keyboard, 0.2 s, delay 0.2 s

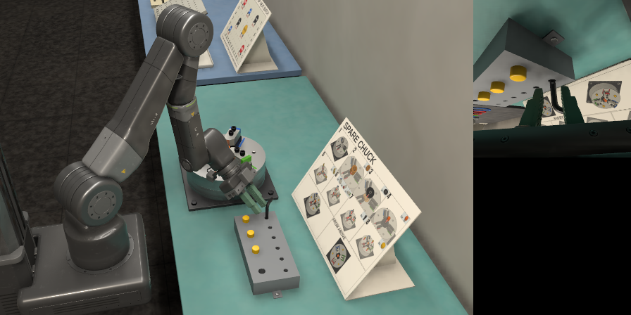R 61 972 1111, 62 71 -35, 49 0 87, 24. Base. Camera 1051, 0 59 81, 100 0 0

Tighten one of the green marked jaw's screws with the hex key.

> d1 r18 i6 e5 j1
